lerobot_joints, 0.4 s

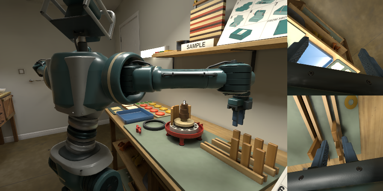R joints 93 74 -98 75 -88 85 -60, 453 -536 181, 0 0 -100, 88 -48 0, 30. L joints 145 84 -116 124 -68 110 -137, 302 359 353, 0 0 -100, 0 100 0, 110. Torso joints 489. Base. Camera -351 -561 461, 80 56 -20, 57 -82 -2
{"right_j1.pos": 92.5, "right_j2.pos": 74.0, "right_j3.pos": -97.9, "right_j4.pos": 75.3, "right_j5.pos": -87.9, "right_j6.pos": 85.1, "right_j7.pos": -60.1, "right_grip.pos": 27, "left_j1.pos": 145.2, "left_j2.pos": 84.1, "left_j3.pos": -116.1, "left_j4.pos": 124.5, "left_j5.pos": -68.5, "left_j6.pos": 110.4, "left_j7.pos": -136.9, "left_grip.pos": 100, "t1.pos": 488.5, "forward.pos": 0.0, "left.pos": 0.0, "turn_left.pos": 0.0}

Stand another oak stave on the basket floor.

{"right_j1.pos": 88.4, "right_j2.pos": 73.2, "right_j3.pos": -98.8, "right_j4.pos": 74.5, "right_j5.pos": -87.7, "right_j6.pos": 80.1, "right_j7.pos": -60.1, "right_grip.pos": 27, "left_j1.pos": 145.2, "left_j2.pos": 84.1, "left_j3.pos": -116.1, "left_j4.pos": 124.5, "left_j5.pos": -68.5, "left_j6.pos": 110.4, "left_j7.pos": -136.8, "left_grip.pos": 100, "t1.pos": 488.5, "forward.pos": 0.0, "left.pos": 0.1, "turn_left.pos": 0.0}
